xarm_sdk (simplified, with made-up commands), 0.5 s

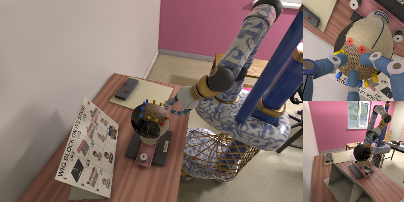R 225 418 313, 57 1 -82, -27 95 -18, 22, tips 0 -19 146, 16 10 147, -16 9 146. Base. Camera 48 861 823, 37 -60 -71, -84 -54 2
arm.set_servo_cartesian([225.4, 417.7, 312.8, -167.8, 33.1, -157.3])
arm.set_gripper_position(129)
arm.move_thumb(0.0, -18.8, 146.3)
arm.move_index(16.0, 9.7, 146.7)
arm.move_middle(-16.3, 9.3, 146.2)
base.move(0.0, 0.0, 0.0)

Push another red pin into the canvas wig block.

arm.set_servo_cartesian([305.0, 344.6, 311.2, -171.2, 26.7, -159.9])
arm.move_thumb(0.0, -17.9, 145.5)
arm.move_index(15.8, 9.1, 146.1)
arm.move_middle(-15.7, 8.8, 146.0)
base.move(0.1, -0.1, 0.0)
